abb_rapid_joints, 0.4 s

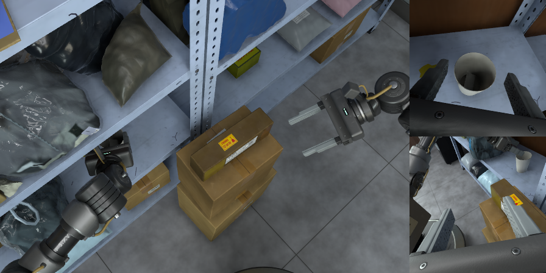R joints 121 16 -88 70 -37 65 -93, 509 51 838, -33 82 -47, 93 37 0, 70. L joints -24 110 45 121 -71 -22 -29, 539 524 644, 76 26 -60, 32 -95 0, 80. Torso joints 183. Camera 152 269 1646, 39 0 -92, 7 -100 3
T_ROB_R: MoveAbsJ [121.4,16.5,-87.8,69.7,-37.5,65.4,-93.3], vmax, fine, tool0;
T_ROB_R: g_MoveTo 69.6;
T_ROB_L: MoveAbsJ [-24.4,109.8,44.8,120.9,-71.1,-21.6,-29.2], vmax, fine, tool0;
T_ROB_L: g_MoveTo 79.9;
Set_torso [183.1];

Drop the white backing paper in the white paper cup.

T_ROB_R: MoveAbsJ [121.4,16.5,-87.8,69.8,-37.5,65.3,-93.3], vmax, fine, tool0;
T_ROB_L: MoveAbsJ [-20.6,110.5,43.3,124.3,-72.3,-17.6,-27.4], vmax, fine, tool0;
